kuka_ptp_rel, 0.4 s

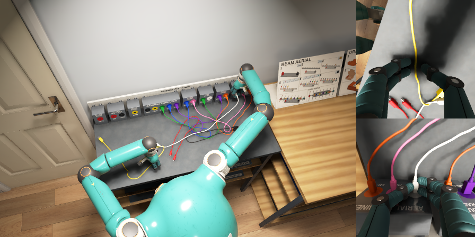R joints 98 114 -94 67 114 -78 -96, 361 -716 72, 5 -3 -100, 37 93 -1, 5, tips 0 -11 144, 12 11 147, -12 10 146. L joints 107 28 -71 111 87 -93 -73, 349 -60 16, 0 -1 -100, 100 3 0, 19, tips 0 19 145, 12 -17 146, -12 -17 146. Torso joints 409. Base. Camera -154 212 1384, 39 -35 -85, -64 -77 2

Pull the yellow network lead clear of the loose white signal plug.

R: PTP_REL {A1 0.01, A2 -0.01, A3 0.01, A4 -0.11, A5 0.04, A6 -0.03, A7 -0.08}
R: GRIP(0.0)
L: PTP_REL {A1 0.42, A2 -0.82, A3 0.18, A4 -1.22, A5 0.32, A6 -0.20, A7 0.21}
L: GRIP(10.0)
L: SET_thumb({thumb_x 0.0, thumb_y -6.9, thumb_z -1.8})
L: SET_index({index_x 0.0, index_y 5.4, index_z -1.2})
L: SET_middle({middle_x 0.0, middle_y 5.0, middle_z -1.0})
